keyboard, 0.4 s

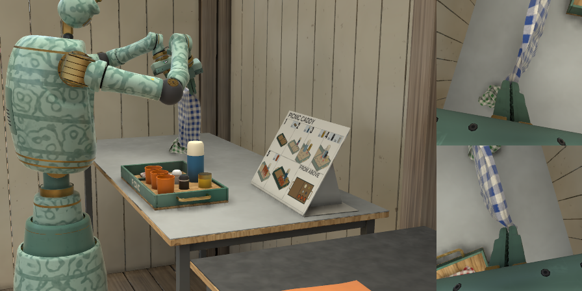R -101 243 2428, 20 90 40, 91 -32 27, 2. L -192 244 2651, 41 90 -15, -83 31 -46, 2. Base. Camera 556, 0 19 98, 100 0 0

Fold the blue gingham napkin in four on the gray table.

R> d2 f3 w7 x1 L> d3 f3 w5 x1
